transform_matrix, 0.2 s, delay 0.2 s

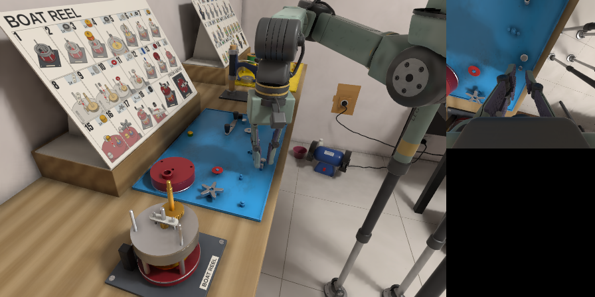R 523 22 50, 0 0 -100, -99 -11 0, 18. Camera 586 512 387, 5 -84 -55, -100 -6 1
matrix: 0.108 -0.994 0.003 0.523 -0.994 -0.108 0.004 0.022 -0.004 -0.004 -1.000 0.050; gripper: 0.018

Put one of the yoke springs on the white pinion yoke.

matrix: 0.107 -0.994 0.002 0.523 -0.994 -0.107 0.003 0.022 -0.002 -0.003 -1.000 0.036
